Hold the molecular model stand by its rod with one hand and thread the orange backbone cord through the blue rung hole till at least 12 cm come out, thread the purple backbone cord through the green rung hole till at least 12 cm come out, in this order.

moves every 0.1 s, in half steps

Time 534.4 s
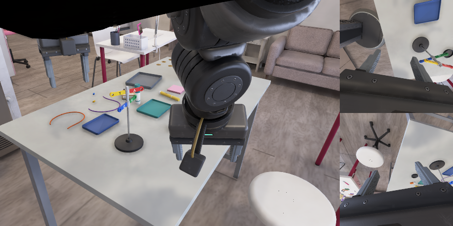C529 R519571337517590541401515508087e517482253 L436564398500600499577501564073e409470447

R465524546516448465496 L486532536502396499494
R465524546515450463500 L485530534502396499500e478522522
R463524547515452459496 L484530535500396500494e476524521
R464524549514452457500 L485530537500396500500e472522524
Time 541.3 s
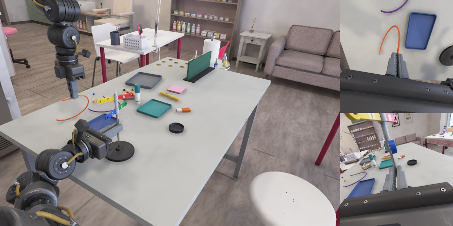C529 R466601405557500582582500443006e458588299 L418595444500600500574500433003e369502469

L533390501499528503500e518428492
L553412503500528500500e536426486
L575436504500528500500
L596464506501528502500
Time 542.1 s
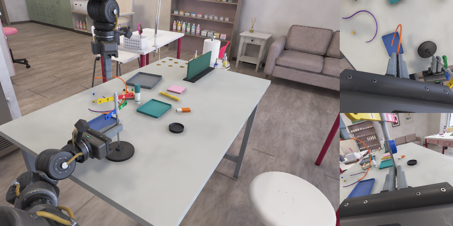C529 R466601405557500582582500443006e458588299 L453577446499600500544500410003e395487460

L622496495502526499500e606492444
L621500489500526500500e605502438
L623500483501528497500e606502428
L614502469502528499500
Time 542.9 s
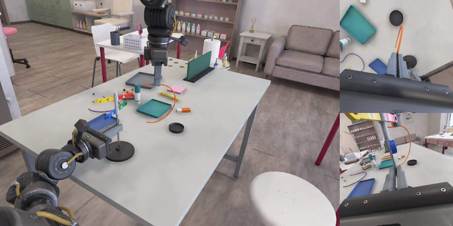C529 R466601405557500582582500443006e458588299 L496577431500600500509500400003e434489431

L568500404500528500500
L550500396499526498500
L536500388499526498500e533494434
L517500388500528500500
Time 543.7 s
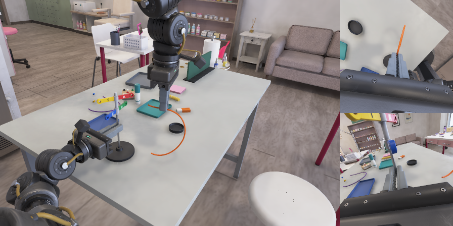C529 R466601405557500582582500443006e458588299 L497578392500600501472501404003e444488413

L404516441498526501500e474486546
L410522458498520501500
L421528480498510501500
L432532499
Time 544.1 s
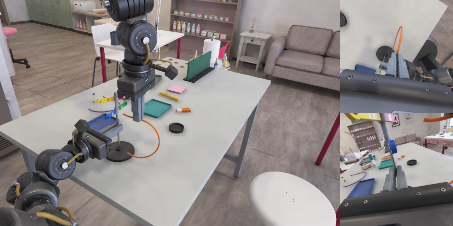C529 R466601405557500582582500443006e458588299 L481583385500600500461500408003e440487421

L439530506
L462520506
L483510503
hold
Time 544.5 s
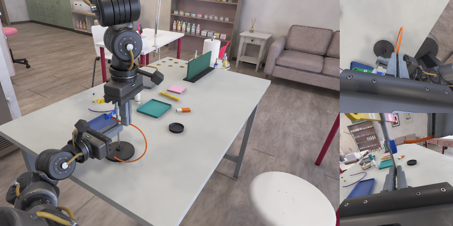C529 R466601405557500582582500443006e458588299 L474586386500600500461500408003e437490427

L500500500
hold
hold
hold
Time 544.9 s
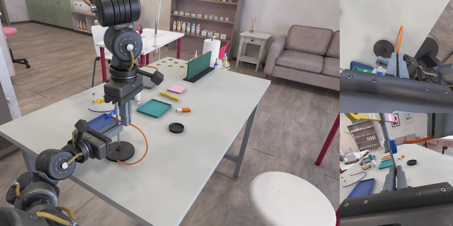C529 R466601405557500582582500443006e458588299 L474586386500600500462500408003e437490427

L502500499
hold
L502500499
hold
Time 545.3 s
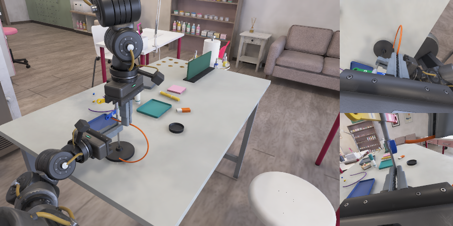C529 R466601405557500582582500443006e458588299 L474586386500600500462500408003e437490426

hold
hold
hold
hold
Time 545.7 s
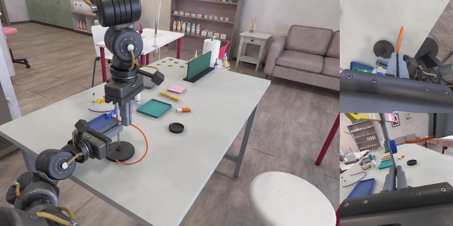C529 R466601405557500582582500443006e458588299 L474586386500600500462500408003e437490426

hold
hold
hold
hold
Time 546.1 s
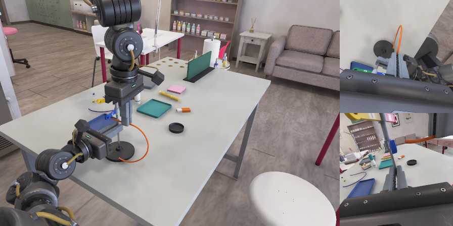C529 R466601405557500582582500443006e458588299 L474586386500600500462500408003e437490426

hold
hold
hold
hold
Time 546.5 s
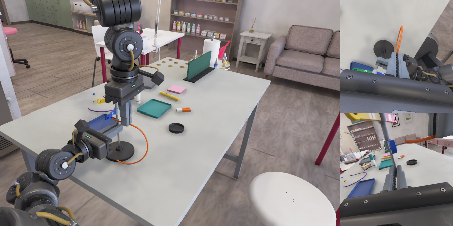C529 R466601405557500582582500443006e458588299 L474586386500600500462500408003e437490426

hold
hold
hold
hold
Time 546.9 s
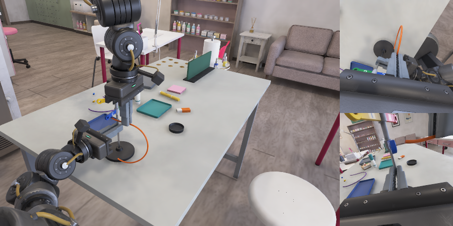C529 R466601405557500582582500443006e458588299 L474586386500600500462500408003e437490426

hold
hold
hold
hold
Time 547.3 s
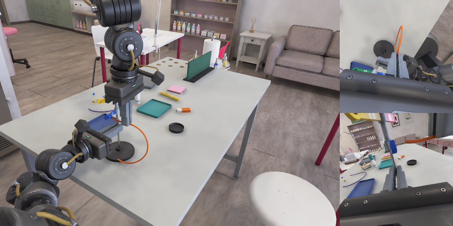C529 R466601405557500582582500443006e458588299 L474586386500600500462500408003e437490426

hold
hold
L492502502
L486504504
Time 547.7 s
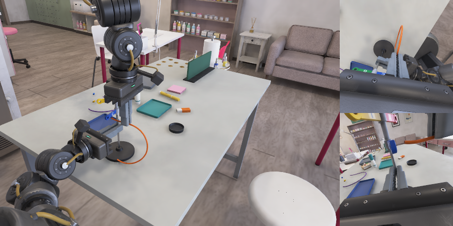C529 R466601405557500582582500443006e458588299 L474587386500600500462500408003e437490427

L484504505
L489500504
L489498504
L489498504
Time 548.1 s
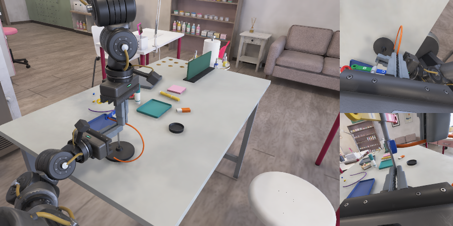C529 R466601405557500582582500443006e458588299 L471587387500600500461500408003e436490429

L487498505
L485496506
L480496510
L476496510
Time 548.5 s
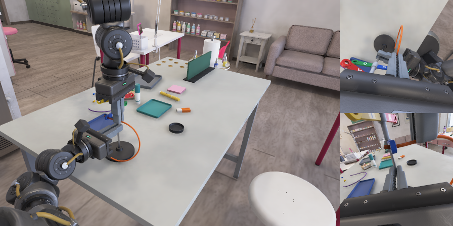C529 R466601405557500582582500443006e458588299 L468586389500600500462500408003e434489431

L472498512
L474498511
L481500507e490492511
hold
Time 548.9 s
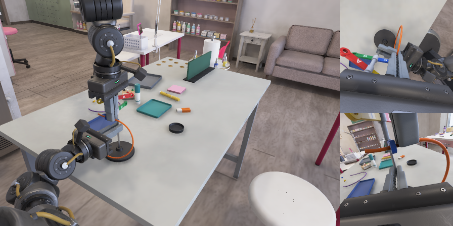C529 R466601405557500582582500443006e458588299 L464586390500600500461500408003e431489434

hold
hold
hold
hold
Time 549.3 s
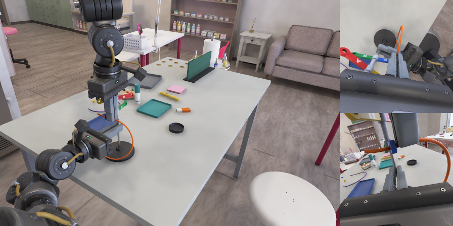C529 R466601405557500582582500443006e458588299 L464586390500600500461500408003e431488434

hold
L500500500500502500510
hold
L500500500500500500500
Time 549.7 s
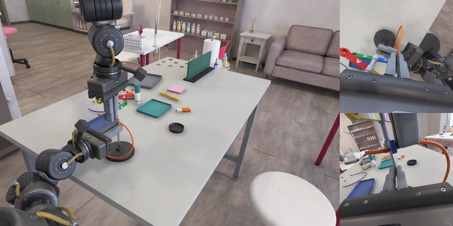C529 R466601405557500582582500443006e458588299 L464586390500600500461500408012e431488434

hold
hold
hold
L500492500503500505500
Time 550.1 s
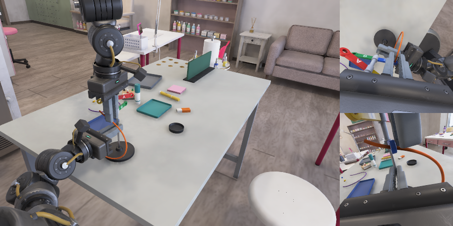C529 R466601405557500582582500443006e458588299 L464586390500600500461500408013e431488434

L499478498509502511500
L495470496518504522500
L486474497525504534500e552460404
L480482502533504543500e561452371
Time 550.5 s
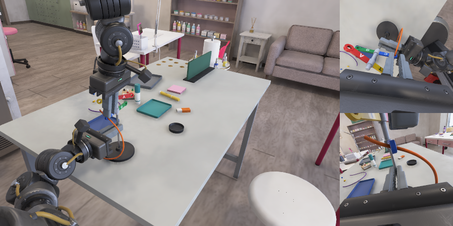C529 R466601405557500582582500443006e458588299 L462581390483598513459505409013e438483424

L478488511535504547500e560464358
L482490513532504542500e548488376
L484492512523504531500e533506411
L487496510516502519500
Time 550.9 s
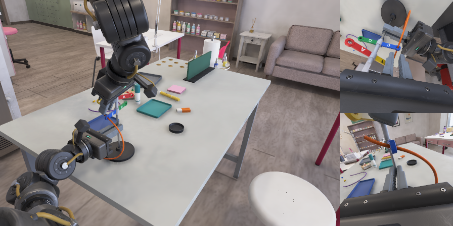C529 R466601405557500582582500443006e458588299 L458579392460586531454511412013e447479400

hold
hold
hold
L494510506505514509500
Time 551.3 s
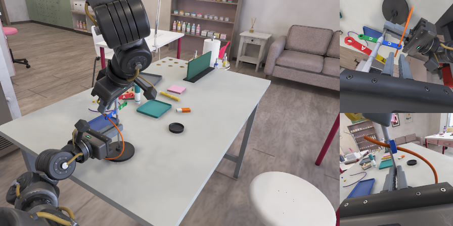C529 R466601405557500582582500443006e458588299 L458579393458585533454512412013e448480397

L488520512509524515500
L487524513508522514500
L490518511
hold
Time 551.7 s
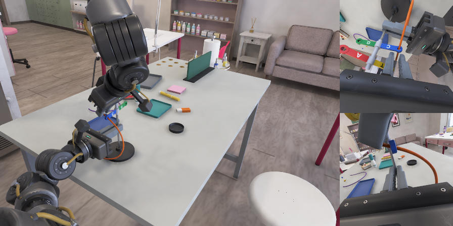C529 R466601405557500582582500443006e458588299 L456583395457580542443511419013e450484392

hold
L500500500
L500500500500500500487
hold
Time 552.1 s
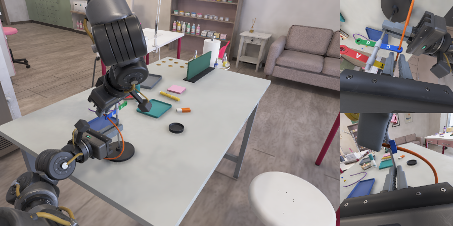C529 R466601405557500582582500443006e458588299 L455584395457580542443511419010e450484393

hold
hold
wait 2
L488500488
L475500482
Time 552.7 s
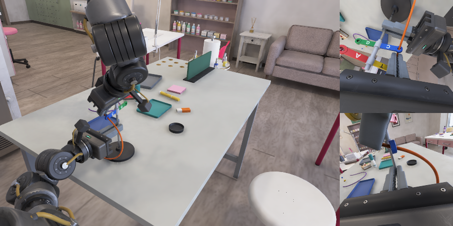C529 R466601405557500582582500443006e458588299 L455584395457580541443511419003e450484393

L465500484495500496500
L459500494488498488500
L451502508481494479500
L442508520473492470500
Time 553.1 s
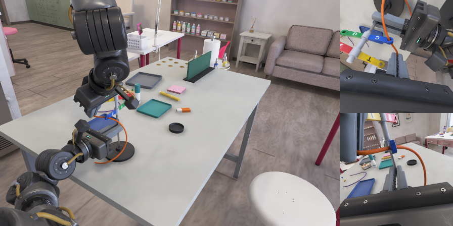C529 R466601405557500582582500443006e458588299 L447584393463585536445511417003e447481403

L437520535466490462500
L434532542464490459500e399504671
L437542542465490460500e387532667
L442544539467492464500e376562655
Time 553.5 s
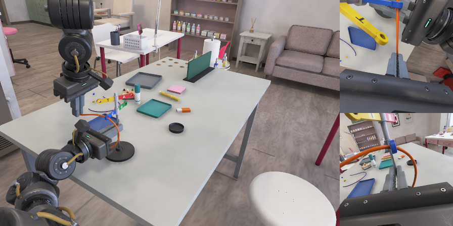C529 R466601405557500582582500443006e458588299 L435589400485598514452505412003e429482435

L456538531475492473500e389566622
L468530524483494480500
L484516512
L495506503498500497500
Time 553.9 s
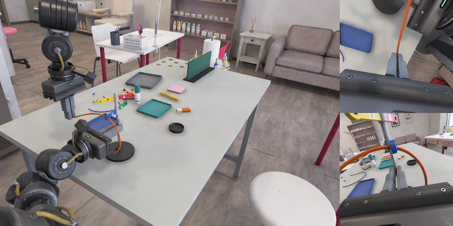C529 R466601405557500582582500443006e458588299 L428595405500600500456500410003e411492453

hold
hold
hold
hold
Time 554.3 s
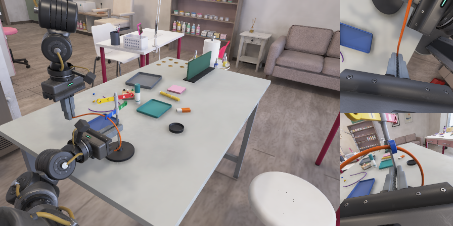C529 R466601405557500582582500443006e458588299 L428595405500600500456500410003e411492453

hold
hold
hold
hold
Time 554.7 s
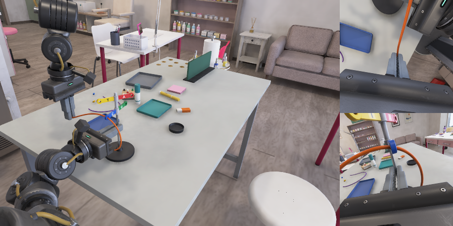C529 R466601405557500582582500443006e458588299 L428595405500600500456500410003e411492453

hold
hold
hold
L500500500500500500519
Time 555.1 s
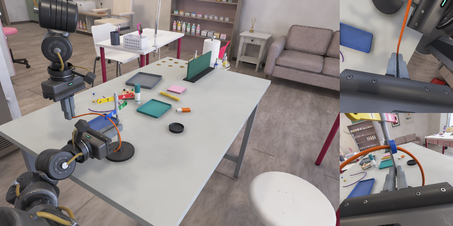C529 R466601405557500582582500443006e458588299 L428595405500600500456500410003e411492453

hold
hold
hold
L500496500
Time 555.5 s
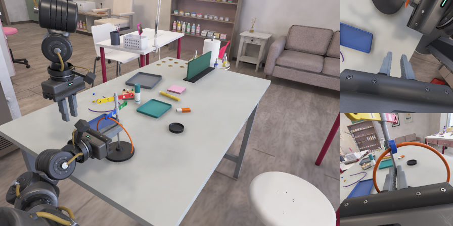C529 R466601405557500582582500443006e458588299 L428595405500600500456500410022e411492453

L500478500
L500462507
L504470542
L507494582
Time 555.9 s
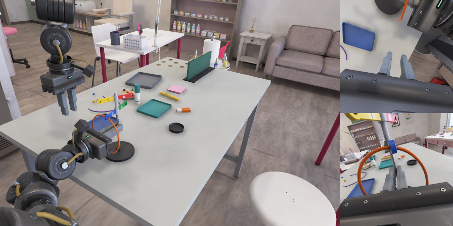C529 R466601405557500582582500443006e458588299 L428590407500600500456500410022e407488454

L509510609e404526554
L509514613500498500500e409532547
L510512610e423524534
L509512609e437512523
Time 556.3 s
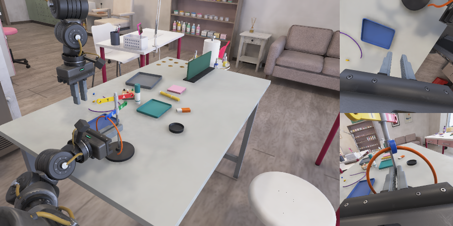C529 R466601405557500582582500443006e458588299 L430593429500600500457500410022e390493463

R500500500 L510512610e442518520
L511512612e452526517
L510512610500498500500
L510510610
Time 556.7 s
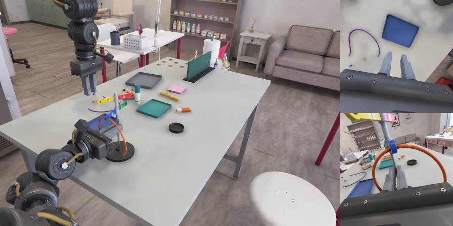C529 R466601405557500582582500443006e458588299 L432595451500600499457499410022e381497466

L509512609
L509512609
L510512610502498499500
L511516609
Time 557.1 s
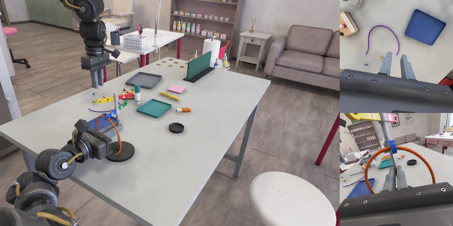C529 R466601405557500582582500443006e458588299 L433597472500600499458499409022e380499467

L510528603
L508544593
L509562585
L510568576
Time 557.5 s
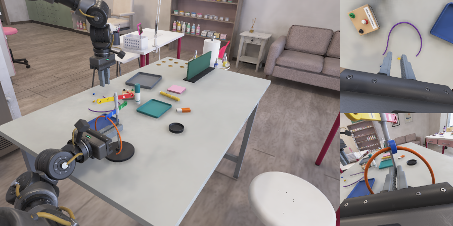C529 R466601405557500582582500443006e458588299 L435605491500600499458499409022e388506465

L507550547e537554485
L504522519
L503504501502498499500
hold
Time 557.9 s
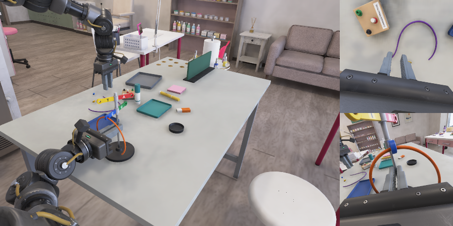C529 R466601405557500582582500443006e458588299 L436611497500600500458500409022e393513463

hold
hold
hold
L499498498
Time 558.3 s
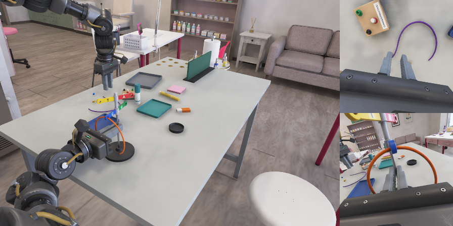C529 R466601405557500582582500443006e458588299 L436612497500600500459500409022e393513463

hold
hold
hold
hold
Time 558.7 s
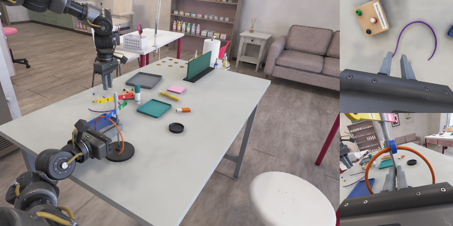C529 R466601405557500582582500443006e458588299 L436611497500600500459500409022e392513463

hold
hold
hold
hold
